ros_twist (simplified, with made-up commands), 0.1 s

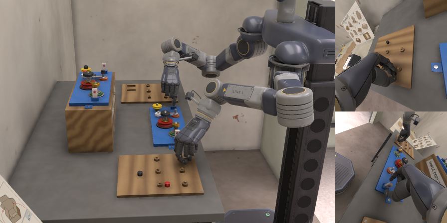R 411 -144 39, 3 7 -100, 7 100 7, 19, tips 15 23 124, 15 70 125, 7 44 67, -10 41 59, -22 40 54. L 415 295 16, 0 0 -100, -82 -57 0, 10, tips 15 -33 125, 24 -59 126, 6 -57 126, -10 -40 66, -22 -39 60. Base. Camera 587 1461 693, -9 -91 -40, -100 9 2

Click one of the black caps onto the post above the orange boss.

right_twist: {linear: {x: 0.011, y: -0.052, z: 0.095}, angular: {x: 0.00, y: 0.00, z: 0.00}}
right_gripper: {position: 0.039}
right_thumb: {thumb_x: 0.000, thumb_y: 0.000, thumb_z: 0.000}
right_index: {index_x: 0.003, index_y: 0.011, index_z: 0.001}
right_middle: {middle_x: -0.005, middle_y: 0.000, middle_z: 0.025}
right_ring: {ring_x: 0.000, ring_y: -0.012, ring_z: 0.021}
right_little: {little_x: 0.007, little_y: -0.014, little_z: 0.017}
left_twist: {linear: {x: 0.002, y: -0.002, z: 0.059}, angular: {x: 0.00, y: 0.00, z: 0.00}}
left_gripper: {position: 0.000}
left_thumb: {thumb_x: 0.004, thumb_y: -0.035, thumb_z: -0.011}
left_index: {index_x: -0.004, index_y: 0.025, index_z: -0.003}
left_middle: {middle_x: 0.000, middle_y: -0.015, middle_z: -0.005}
left_ring: {ring_x: 0.000, ring_y: 0.000, ring_z: 0.000}
left_little: {little_x: 0.004, little_y: 0.000, little_z: -0.010}
cmd_vel: {linear: {x: 0.000, y: 0.000}, angular: {z: 0.00}}
